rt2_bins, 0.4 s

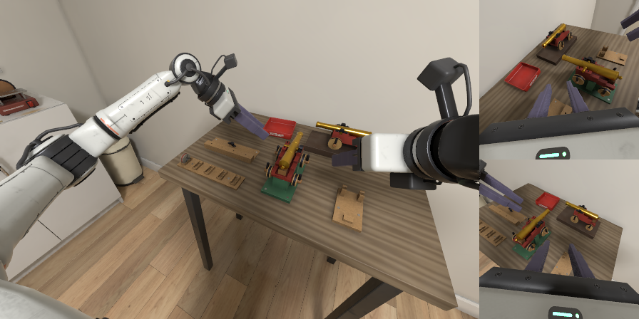R 517 -70 140, 69 24 -68, 33 -94 0, 50. L 630 157 101, 39 -62 -68, -85 -53 0, 40. Base. Head 22 39. Camera 149 32 389, 72 29 -63, 37 -93 0

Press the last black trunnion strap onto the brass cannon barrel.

0 128 128 128 128 128 128 156 140 170 108 128 128 187 176 128 128 128 128 128
